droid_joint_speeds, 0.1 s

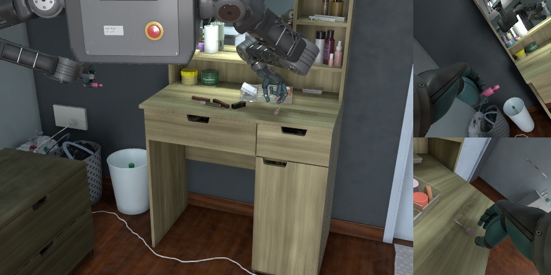R joints 35 45 -49 88 28 -110 131, 497 -408 814, -1 1 -100, -24 -97 -1, 28, tips 15 26 124, 23 69 126, 6 69 125, -10 40 65. L joints -4 79 -49 134 139 55 -73, 418 290 889, 54 0 -84, -84 1 -54, 10, tips 15 -34 125, 23 -59 126, 7 -59 125, -10 -43 56. Torso joints 378. Base. Camera -1292 -291 1417, 92 7 -40, 8 -100 0

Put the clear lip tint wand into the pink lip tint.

[-0.02, -0.05, 0.00, -0.11, -0.03, -0.05, 0.10, 0.68, 0.000, 0.000, 0.000, 0.000, 0.000, 0.000, 0.000, 0.000, 0.000, 0.000, 0.000, 0.000, 0.00, 0.00, 0.00, 0.00, 0.00, 0.00, 0.00, 1.00, 0.000, 0.000, 0.000, 0.000, 0.000, 0.000, 0.000, 0.000, 0.000, 0.000, 0.000, 0.000, 0.000, 0.000, 0.000, 0.00]
